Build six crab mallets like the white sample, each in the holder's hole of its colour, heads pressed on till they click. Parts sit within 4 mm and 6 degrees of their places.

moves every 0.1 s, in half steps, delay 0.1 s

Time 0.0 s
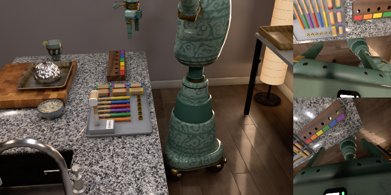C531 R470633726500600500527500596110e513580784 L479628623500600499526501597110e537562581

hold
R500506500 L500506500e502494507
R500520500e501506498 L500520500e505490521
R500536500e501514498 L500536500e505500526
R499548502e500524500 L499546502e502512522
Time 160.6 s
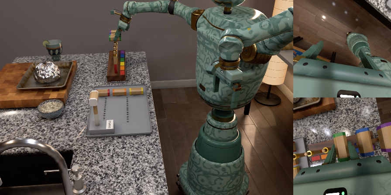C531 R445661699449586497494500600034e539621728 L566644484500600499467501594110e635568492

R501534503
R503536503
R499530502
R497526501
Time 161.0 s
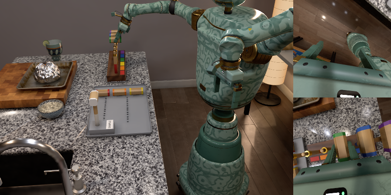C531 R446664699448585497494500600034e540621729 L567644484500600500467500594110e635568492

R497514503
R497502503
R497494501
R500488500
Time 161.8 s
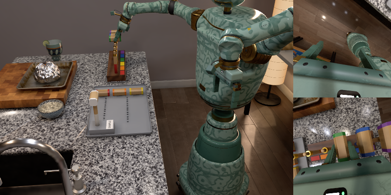C531 R445663699450586497494500600034e539621728 L566643484500600499467501594110e635568492

R500506500
R501510498500500500510
R501508498500500500508
hold
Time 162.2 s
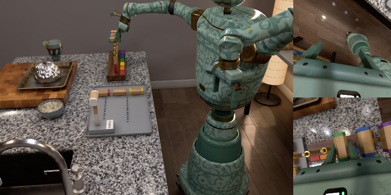C531 R445664699450587497494500600034e539621728 L566643484500600499467501594110e635568492

hold
R504494501
R512470502
R524444499
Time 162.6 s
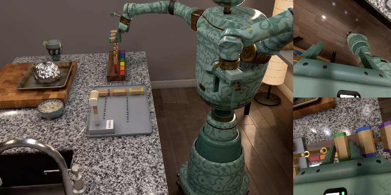C531 R445664699450587497494500600042e539621728 L566644484500600499467501594110e635568492

R529438481
R526452461
R520482431
R517512406
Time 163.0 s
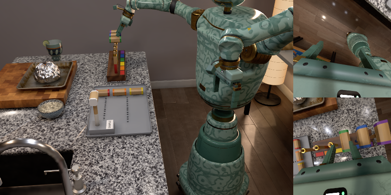C531 R450654697449586497494500600042e541620729 L566643484500600499467501594110e635568492

R516530397
R517538400
R520544403e454500476
R520544403e451498472
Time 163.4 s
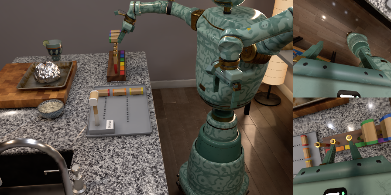C531 R454657677450586498495500600042e533621725 L566644484500600499467501594110e635568492

R522546404
R526550405
R527548408
R529550408
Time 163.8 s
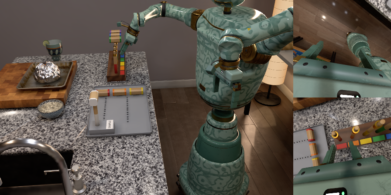C531 R458667656450587498495500600042e521622718 L566644484500600499467501594110e635568492

R533550410
R535550410
R537550411e446516428
R539552410
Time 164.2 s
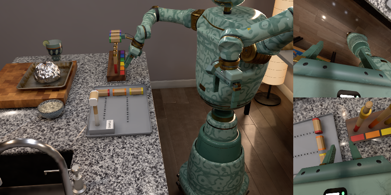C531 R465679634450587498495500600042e509626705 L566643484500600499467501594110e635568492

R542550413
R545548417
R541542428
R532532444
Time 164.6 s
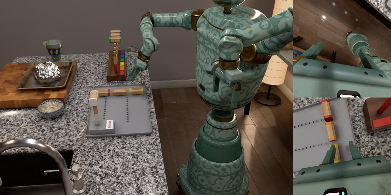C531 R474690615450587498495499600042e499631687 L566644484500600499467501594110e635568492

R520518471
R507506492
R502500501
hold
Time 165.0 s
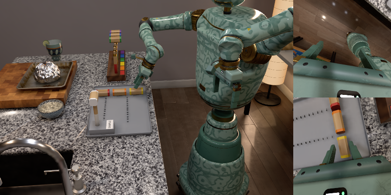C531 R478695607450587498495499600042e496635678 L566644484500600499467501594110e635568492

hold
hold
R501524503
R501550503
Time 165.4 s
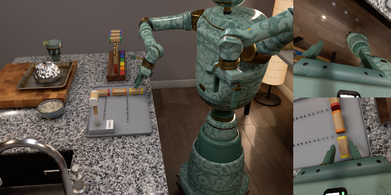C531 R478695607450587497494500600042e496635678 L566644484500600499467501594110e635568492

R502552501
R502540501
R502522501
R502508501
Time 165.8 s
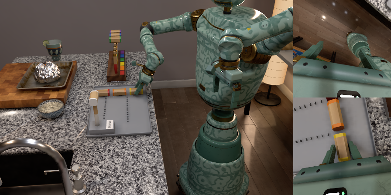C531 R479706607450587498495499600042e497641678 L566644484500600499467501594110e635568492

hold
R500500500500500500460
R500498500500500500460
R500498500500500500463
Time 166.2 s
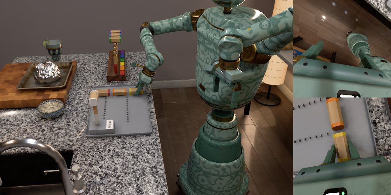C531 R478706607450587498495500600033e497641678 L566644484500600499467501594110e635568492

hold
R500494500
R500468500
R499440504
R495422519e498450527
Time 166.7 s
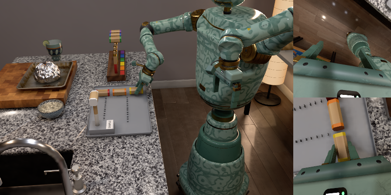C531 R478703607450587498494500600034e497640678 L566644484500600499467501594110e635568492

R487416538e505442543
R481418555
R475422565
R472428573
